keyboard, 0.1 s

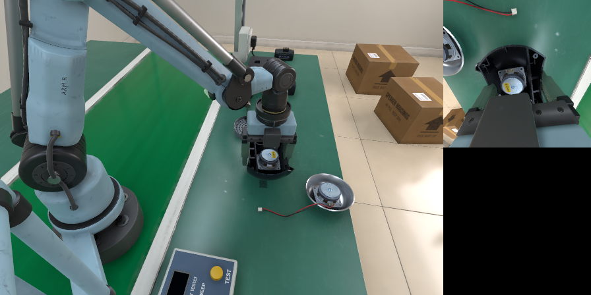R 99 415 404, 0 100 0, -100 0 4, 85. Camera 458, -1 68 73, 100 1 0

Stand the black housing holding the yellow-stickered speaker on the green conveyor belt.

> a13 r10 w12 q3 x7
